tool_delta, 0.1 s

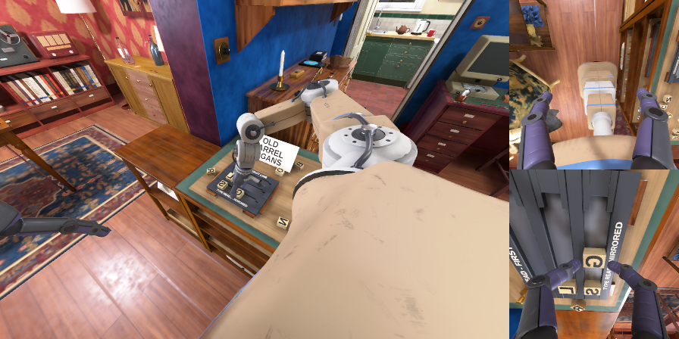R -63 555 429, -18 98 12, -52 0 -85, 41, tips 0 -29 145, 0 29 146. L -295 272 63, 0 100 0, 53 0 85, 126, tips 0 75 146, 0 -74 147. Base. Head -58 45. Camera 611, 0 71 70, 100 0 0

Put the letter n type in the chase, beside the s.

R512501476497498485504t500499500i500502501 L500500500 B500500500
